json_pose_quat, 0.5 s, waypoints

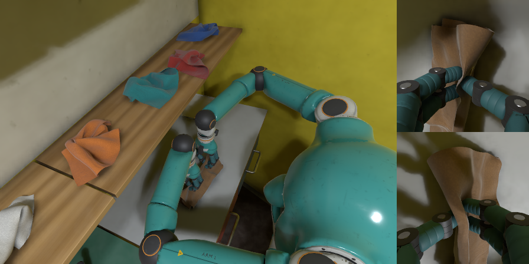R 442 -127 880, 2 3 -100, -99 10 -2, 0, tips 0 -7 143, 12 7 145, -12 7 145. L 457 -11 881, 2 -2 -100, 100 -8 2, 0, tips 0 7 144, 12 -8 145, -12 -8 145. Base. Camera 173 393 1659, 34 -61 -71, -91 -42 -7
{"right": {"position": [0.442, -0.127, 0.880], "rotation": [0.019, -0.671, 0.741, 0.004], "gripper": 0.000, "thumb": [0.000, -0.007, 0.143], "index": [0.012, 0.007, 0.145], "middle": [-0.012, 0.007, 0.145]}, "left": {"position": [0.457, -0.011, 0.881], "rotation": [0.015, 0.733, 0.680, 0.000], "gripper": 0.000, "thumb": [0.000, 0.007, 0.144], "index": [0.012, -0.008, 0.145], "middle": [-0.012, -0.008, 0.145]}, "base": [0.000, 0.000, 0.000]}

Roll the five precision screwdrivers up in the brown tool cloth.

{"right": {"position": [0.440, -0.127, 0.895], "rotation": [0.042, -0.671, 0.740, -0.023], "thumb": [0.000, -0.005, 0.142], "index": [0.012, 0.005, 0.144], "middle": [-0.012, 0.006, 0.145]}, "left": {"position": [0.456, -0.011, 0.897], "rotation": [0.045, 0.733, 0.678, 0.027], "thumb": [0.000, 0.005, 0.143], "index": [0.012, -0.006, 0.144], "middle": [-0.012, -0.006, 0.144]}}
